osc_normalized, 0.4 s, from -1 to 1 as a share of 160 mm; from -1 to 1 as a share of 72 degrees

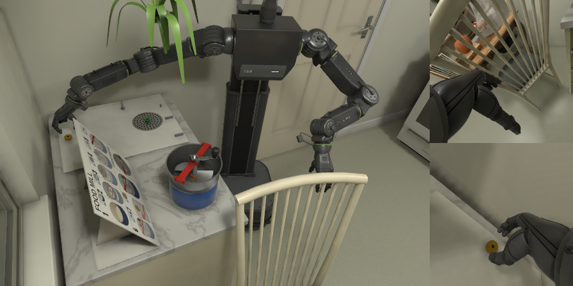R 240 -820 71, 1 1 -100, 34 -94 -1, 43, tips 12 12 104, 20 68 106, 6 68 105, -8 34 55, -18 33 50. L 533 159 60, 0 0 -100, -100 0 0, 81, tips 13 10 103, 18 -89 104, 3 -89 105, -11 -90 102, -24 -88 86. Base. Camera 1280 -320 898, -75 9 -65, 7 100 6

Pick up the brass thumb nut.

[-0.019, -0.016, -0.005, 0.001, 0.003, -0.006, -0.08, 0.000, 0.000, 0.000, 0.000, 0.000, 0.000, 0.000, 0.000, 0.000, 0.000, 0.000, 0.000, 0.000, 0.000, 0.000, 0.000, -0.002, 0.000, 0.000, 0.000, 0.000, -1.00, 0.000, 0.000, 0.000, 0.000, 0.000, 0.000, 0.000, 0.000, 0.000, 0.000, 0.000, 0.000, 0.000, 0.000, 0.000, 0.000, 0.000, 0.000]
